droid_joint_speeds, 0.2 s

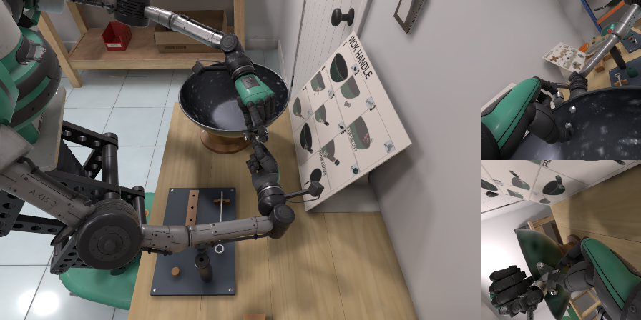R joints 35 28 -28 50 128 -83 44, 516 -143 111, -21 85 48, 46 52 -72, 0, tips 15 37 124, 16 55 126, 6 45 63, -10 42 56, -21 41 51. L joints 69 17 -79 71 122 -37 -64, 516 -148 144, 4 -49 -87, -8 87 -49, 44, tips 15 -9 124, 15 -90 125, 6 -45 63, -10 -43 56, -22 -42 51. Torso joints 304. Base. Camera 341 -603 646, 17 60 -78, 96 -29 -1

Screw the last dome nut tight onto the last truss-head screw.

[0.19, -0.04, -0.13, -0.25, -0.03, -0.25, 0.29, 1.00, 0.000, 0.000, 0.000, 0.000, 0.000, 0.000, 0.000, 0.000, 0.000, 0.000, 0.000, 0.000, 0.000, 0.000, 0.000, 0.00, 0.00, 0.00, -0.01, 0.00, 0.00, 0.00, 0.70, 0.000, 0.000, 0.000, 0.000, 0.000, 0.000, 0.000, 0.000, 0.000, 0.000, 0.000, 0.000, 0.000, 0.000, 0.000, 0.000, 0.000, 0.000, 0.00]
